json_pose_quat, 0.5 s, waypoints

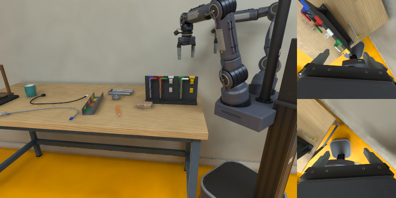R 412 -171 1151, 0 0 -100, 0 -100 0, 110. L 388 217 1154, 0 -1 -100, 2 -100 1, 110. Base. Camera -471 1102 1335, 77 -52 -36, -57 -82 -3
{"right": {"position": [0.412, -0.171, 1.151], "rotation": [0.000, -1.000, 0.001, 0.001], "gripper": 0.110}, "left": {"position": [0.388, 0.217, 1.154], "rotation": [0.005, 1.000, 0.009, -0.001], "gripper": 0.110}, "base": [0.000, 0.000, 0.000]}

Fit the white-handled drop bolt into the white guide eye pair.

{"right": {"position": [0.411, -0.171, 1.151], "rotation": [0.000, -1.000, 0.001, 0.000]}, "left": {"position": [0.365, 0.242, 1.130], "rotation": [0.072, 0.985, 0.153, 0.027], "gripper": 0.039}}
